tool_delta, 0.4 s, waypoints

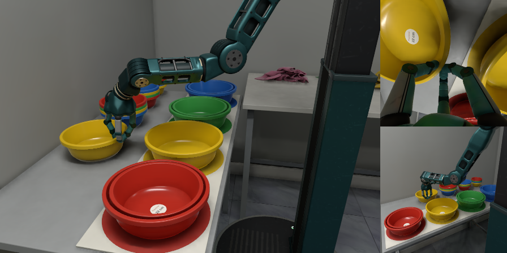R -225 424 869, -10 99 5, 88 11 -47, 1, tips 0 -19 152, 3 1 149, -4 2 150. Base. Camera 495, 0 40 91, 100 1 0

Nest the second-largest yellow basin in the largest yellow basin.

R500494443531499500529t500528483i471484472m530482470 B500500500
